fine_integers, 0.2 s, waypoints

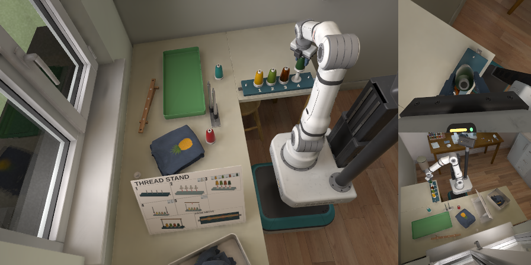R -33 -428 952, -21 -15 -97, -60 80 1, 43. Base. Camera 439 497 1907, 6 -52 -85, -99 7 -11
-3310,-42836,95197,9163,-27461,1088,4267,0,0,0

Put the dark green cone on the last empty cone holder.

-3313,-42824,93976,9127,-27411,1259,3877,8,-1,0
